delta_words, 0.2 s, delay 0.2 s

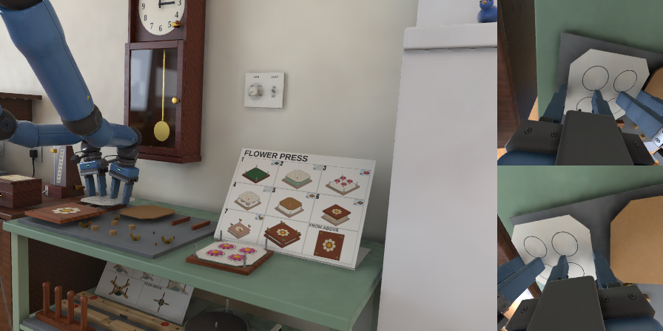R -443 308 1411, -18 98 10, 86 20 -47, 47. L -542 308 1465, 18 98 -10, 86 -20 -47, 47. Base. Camera 1105, 1 12 99, 100 -5 0

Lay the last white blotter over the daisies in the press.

R left 10 up 19 near 15 tipaway 0 close 1 L left 7 up 20 near 16 tipaway 0 close 1 B500500500
